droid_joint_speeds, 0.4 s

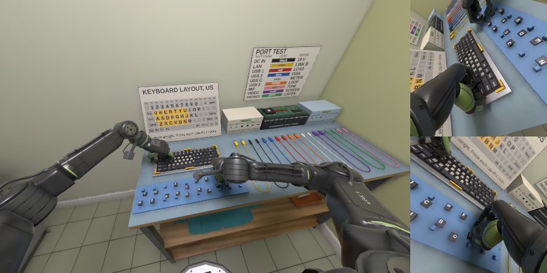R joints 57 45 -73 130 30 -93 77, 419 -134 12, 1 -1 -100, 100 -3 1, 3, tips 18 34 107, 18 60 108, 7 43 68, -10 40 60, -21 40 54. L joints 70 28 -70 71 94 -70 -55, 556 96 10, 8 8 -99, -1 100 8, 15, tips 17 -26 107, 18 -67 107, 6 -44 74, -10 -41 66, -21 -40 59. Torso joints 362. Base. Camera 106 -17 515, 75 -16 -64, -20 -98 0

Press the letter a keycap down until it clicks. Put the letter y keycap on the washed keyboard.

[0.04, -0.01, 0.03, 0.01, 0.06, -0.04, -0.01, 0.99, 0.000, 0.000, 0.000, 0.000, 0.000, 0.000, 0.000, 0.000, -0.005, 0.000, 0.002, -0.004, -0.001, 0.002, -0.003, -0.05, -0.01, 0.00, -0.04, -0.01, 0.03, -0.05, 0.84, 0.000, 0.000, 0.000, 0.000, 0.000, 0.000, 0.000, 0.000, 0.000, 0.000, 0.000, 0.000, 0.000, 0.000, 0.000, 0.000, 0.000, 0.000, 0.000]
